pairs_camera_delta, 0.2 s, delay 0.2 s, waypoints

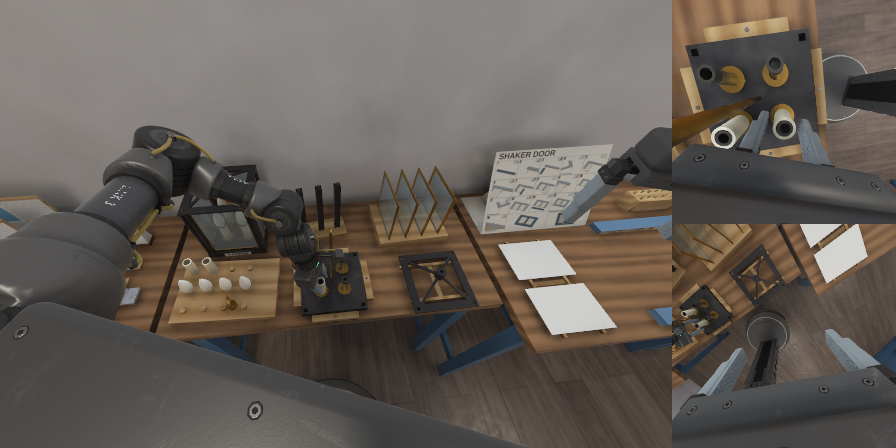R 392 -4 343, 0 62 79, 97 19 -15, 110. L -45 173 734, 24 65 72, -27 76 -59, 42. Base. Head 14 52. Camera 773, 0 -62 -79

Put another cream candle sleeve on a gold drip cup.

R: position x=+0 y=+0 z=-1 | L: position x=-115 y=-33 z=-46 rotation rx=-0.6 ry=-4.6 rz=-10.6 | base forward=+0 left=+0 turn_left=+0.0
